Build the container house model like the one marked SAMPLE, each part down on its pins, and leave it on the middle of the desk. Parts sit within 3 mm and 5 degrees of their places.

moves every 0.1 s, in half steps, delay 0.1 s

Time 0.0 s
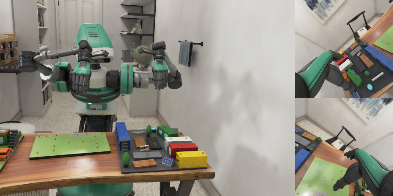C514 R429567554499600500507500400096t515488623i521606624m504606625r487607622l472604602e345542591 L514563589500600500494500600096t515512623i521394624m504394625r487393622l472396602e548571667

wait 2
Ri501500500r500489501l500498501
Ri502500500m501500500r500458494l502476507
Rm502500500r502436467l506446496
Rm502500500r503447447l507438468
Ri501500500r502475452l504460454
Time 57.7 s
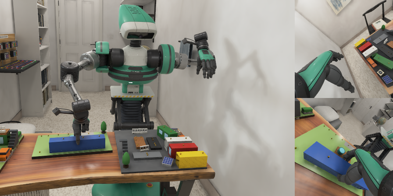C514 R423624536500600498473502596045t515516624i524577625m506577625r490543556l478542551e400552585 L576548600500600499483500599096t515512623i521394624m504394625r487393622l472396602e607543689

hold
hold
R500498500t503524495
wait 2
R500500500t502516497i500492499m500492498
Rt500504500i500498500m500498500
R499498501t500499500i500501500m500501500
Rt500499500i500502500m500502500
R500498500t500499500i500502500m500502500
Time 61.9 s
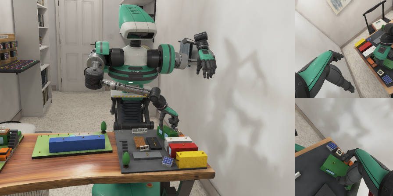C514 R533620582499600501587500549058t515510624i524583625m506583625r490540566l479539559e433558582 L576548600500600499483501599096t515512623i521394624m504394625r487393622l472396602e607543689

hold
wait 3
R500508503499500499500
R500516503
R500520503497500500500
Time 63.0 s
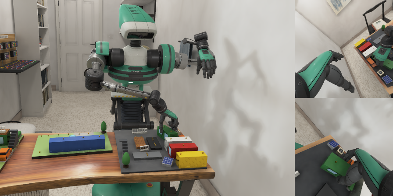C514 R534625582500600500587500549058t515510624i524583625m506583625r490540566l479539559e433560583 L576548600500600499483501599096t515512623i521394624m504394625r487393622l472396602e607543689

hold
Rt500503500i500497500m500497500
Rt500505500i500495500m500495500
Ri500495500m500495500
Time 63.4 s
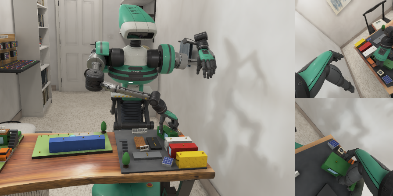C514 R534625582500600500587500549055t515511624i524582625m506582625r490540566l479539559e433561583 L576548600500600499483501599096t515512623i521394624m504394625r487393622l472396602e607543689

Rt500505500i500495500m500495500
Rt500504500i500495500m500495500
Rt500502500i500499500m500499500
Rt501510499i499496500m500496499r500500499l500500499
Rt501517497i499493499m500493498r500500497l501500497
R500498500t502520497i499492499m500492498
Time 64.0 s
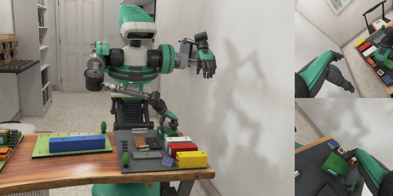C514 R534625582500600500587500549048t515514625i524577625m506577626r490540565l479539559e433561583 L576548600500600499483501599096t515512623i521394624m504394625r487393622l472396602e607543689

R500484500t501520496i499489498m500490497r500500497e498486496
R500468500m500489497r500500497l501500497e496478493
R497448500500504500500e490472490
R494440500500508500500r500500497e481470491
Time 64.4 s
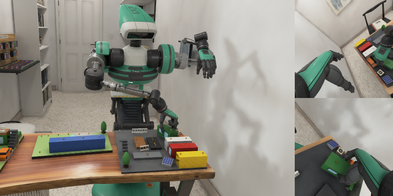C514 R534622582500600500587500549046t515516624i524577625m506577625r490540562l479539556e433559582 L576548600500600499483500599096t515512623i521394624m504394625r487393622l472396602e607543689

R489448498500516500500r500500497l500500498e473470491
R480468495500524500500e464474494
R472484495500532500500e455478496
R467490494500536500500m499490498r499501498l500501499e452476496
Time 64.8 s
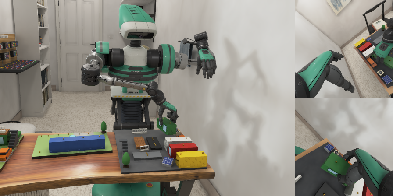C514 R531613581500600499592500539046t515516624i524577625m507577625r491540558l479539553e428553580 L576548600500600499483500599096t515512623i521394624m504394625r487393622l472396602e607543689

R466494493500540500500e453476497
R466494493500540500500
R466492493500540500500r500502499l500501499
R464492494500540500500
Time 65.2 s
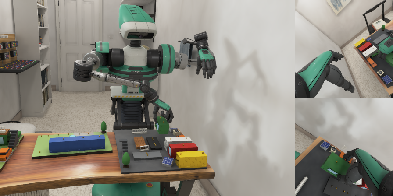C514 R524612580500600500599500512046t515516624i524577625m506576625r490541557l479540552e418548580 L576548600500600499483500599096t515512623i521394624m504394625r487393622l472396602e607543689

R463494493500542500500
R463494493500542500500
R464494491501540501500
R463494493501540501500
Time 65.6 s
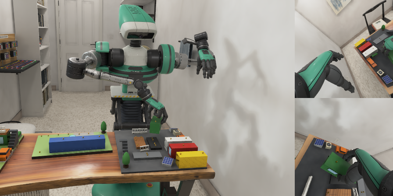C514 R517610578501600499598499483046t515516624i524577625m506576625r490542556l478541551e409546581 L576548600500600499483501599096t515512623i521394624m504394625r487393622l472396602e607543689

R463494493499540501500
R463492493499540501500
R460492493500540500500
R460494493500542500500e475500509
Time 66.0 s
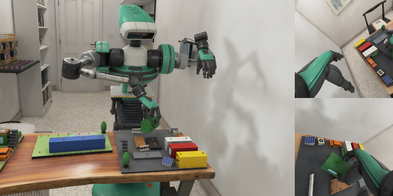C514 R509609577500600499590500455046t515516624i524577625m506576625r490542556l478541551e403547584 L576548600500600499483500599096t515512623i521394624m504394625r487393622l472396602e607543689

R460494493500540500500
R460494493499540501500
R459494492500540503500
R459494492501540501500
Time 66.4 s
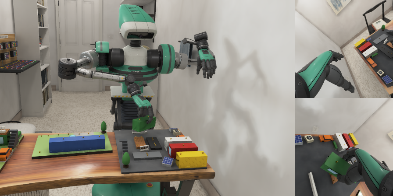C514 R501608575500600499573499431046t515516624i524577625m506576625r490542556l478541551e397548586 L576548600500600499483501599096t515512623i521394624m504394625r487393622l472396602e607543689

R456494492500540500500
R456494492499540501500
R456494492499540501500e489498506
R454494493500540500500e489496506
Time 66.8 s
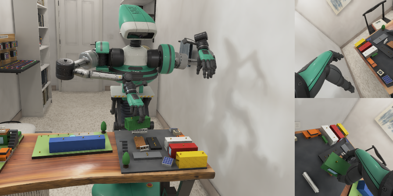C514 R492607573500600499550499413046t515516624i524577625m506576625r490542556l478541551e394549588 L576548600500600499483500599096t515512623i521394624m504394625r487393622l472396602e607543689

R453494492500540500500
R453496492500540503500
R452494490500540503500
R452494490500540500500
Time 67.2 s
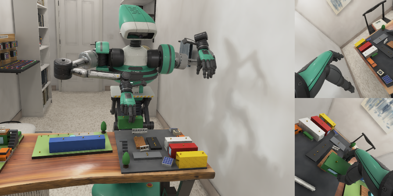C514 R482606571500600499522499403046t515516624i524577625m506576625r490542556l478541551e391549589 L576548600500600499483500599096t515512623i521394624m504394625r487393622l472396602e607543689

R449494490500540500500
R447494489499540501500
R444494489499540501500e482494511
R444494489500538500500e483490512
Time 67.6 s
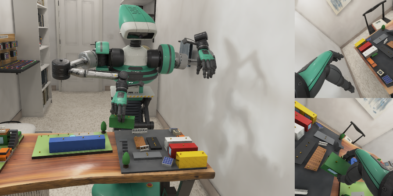C514 R471606569500600499493499400046t515516624i524577625m506576625r490542556l478541551e387550592 L576548600500600499483501599096t515512623i521394624m504394625r487393622l472396602e607543689

R444494489501540501500
R442494489501540501500
R437494488499540501500
R434494488499540501500
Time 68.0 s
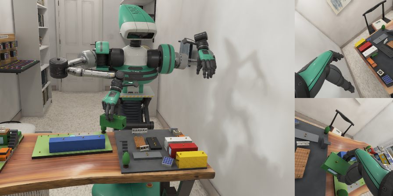C514 R459605566500600500465500406046t515516624i524577625m506576625r490542556l478541551e383548594 L576548600500600499483500599096t515512623i521394624m504394625r487393622l472396602e607543689

R433492487500540500500
R429492485500540500500
R424494484499540501500
R422498484500540500500e469488531
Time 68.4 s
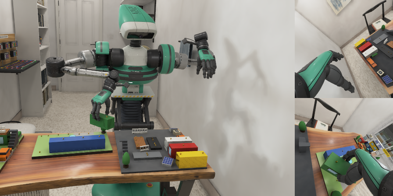C514 R445604564500600499439500420046t515516624i524577625m506576625r490542556l478541551e377548600 L576548600500600499483501599096t515512623i521394624m504394625r487393622l472396602e607543689

R415498483500540500500e467486535
R409498481501540501500e465486538
R400498481500540503500e462488544
R393498480499538501500e463486548
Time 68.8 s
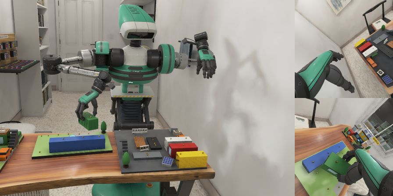C514 R427604560500600500419500441046t515516624i524577625m506576625r490542556l478541551e369546607 L576548600500600499483501599096t515512623i521394624m504394625r487393622l472396602e607543689

R389498478499534501500
R390500477500530500500
R403504481500524500500
R419514484499516501500
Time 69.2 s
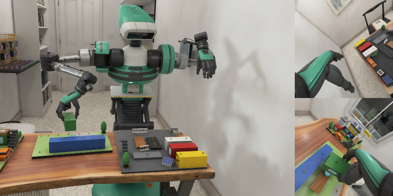C514 R405604555500600500407500463046t515516624i524577625m506576625r490542556l478541551e362543617 L576548600500600499483501599096t515512623i521394624m504394625r487393622l472396602e607543689

R446534491499510501500
R472552495
R490556499
R499550499
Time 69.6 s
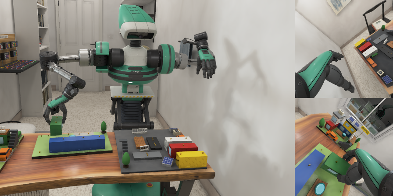C514 R392611553500600500404500472046t515516624i524577625m506576625r490542556l478541551e360543622 L576548600500600499483501599096t515512623i521394624m504394625r487393622l472396602e607543689

R500538500
R501524501
R501510501
hold
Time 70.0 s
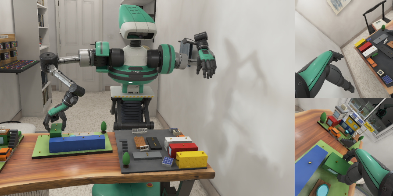C514 R392619553500600500404499472046t515516624i524577625m506576625r490542556l478541551e361545620 L576548600500600499483501599096t515512623i521394624m504394625r487393622l472396602e607543689

R500498500
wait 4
R501500499
R501502496499500499500t500520497m500490497r499501499l500501499
R501506493
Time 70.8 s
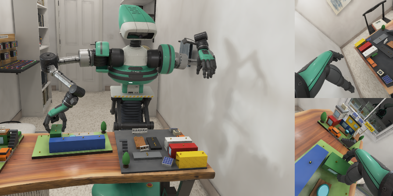C514 R392620552500600499404499471046t515516624i524577625m506576625r490542556l478541551e361546620 L576548600500600499483501599096t515512623i521394624m504394625r487393622l472396602e607543689

R501506493499498499500
R501506493
R501504496499498499500
R501502499
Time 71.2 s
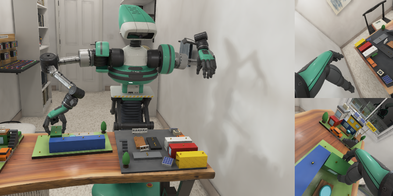C514 R392622551501600498404500470046t514515624i524576625m506576625r489543555l478542551e362546619 L576548600500600499483501599096t515512623i521394624m504394625r487393622l472396602e607543689

R500504500
R499506501
R499506501
R500506500
